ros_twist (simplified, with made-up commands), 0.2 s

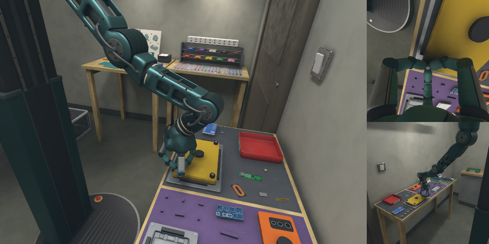R 479 -73 872, 0 0 -100, 99 -15 0, 11, tips 0 -13 136, 12 7 136, -12 7 136. Base. Camera 585 -542 1305, -18 86 -48, 97 24 6

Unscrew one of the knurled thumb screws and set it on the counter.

twist: {linear: {x: -0.001, y: 0.001, z: -0.004}, angular: {x: 0.00, y: 0.01, z: 2.07}}
gripper: {position: 0.000}
thumb: {thumb_x: 0.000, thumb_y: 0.000, thumb_z: 0.000}
index: {index_x: 0.000, index_y: 0.000, index_z: 0.000}
middle: {middle_x: 0.000, middle_y: 0.000, middle_z: 0.000}
cmd_vel: {linear: {x: 0.000, y: 0.000}, angular: {z: 0.00}}
